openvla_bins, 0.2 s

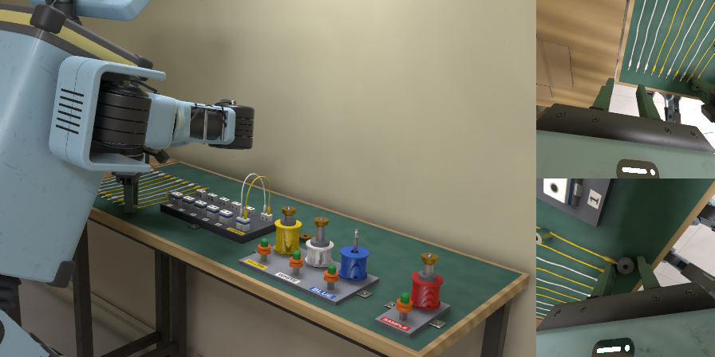R -340 64 1679, -4 95 30, -5 30 -95, 41. L -506 -130 1816, -4 95 30, 73 24 -64, 39. Base. Camera 605, 3 -95 -30

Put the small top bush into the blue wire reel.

128 128 128 128 128 128 2 128 128 128 128 128 128 91 128 128 128
